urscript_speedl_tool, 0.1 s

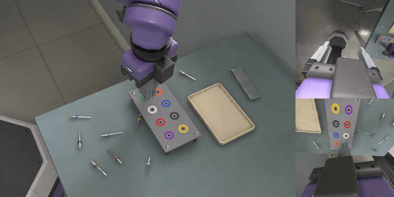R 0 589 449, -4 100 5, -73 0 -68, 1. L -115 342 765, 0 100 0, 47 0 -88, 94. Camera 1499, 0 81 59, 100 0 0

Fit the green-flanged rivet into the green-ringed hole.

speedl(in_tool([-0.004, -0.002, 0.012, 0.00, 0.00, 0.00]), a=5) # right
rq_move(255) # right
speedl(in_tool([0.000, 0.000, 0.000, 0.00, 0.00, 0.00]), a=5) # left
rq_move(0) # left
